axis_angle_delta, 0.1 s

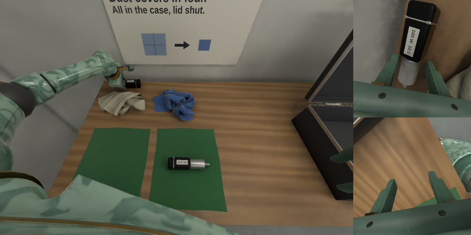R 341 -317 193, 0 0 -100, -99 10 0, 58. L 619 471 30, 44 17 -88, -83 -31 -47, 48. Base. Head 17 54. Camera 156 22 513, 56 17 -81, 30 -95 0

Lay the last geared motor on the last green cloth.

right position: 0.0 0.0 0.0
left position: 0.1 0.1 -0.3; rotation: 0.75 -0.15 0.64 0.1
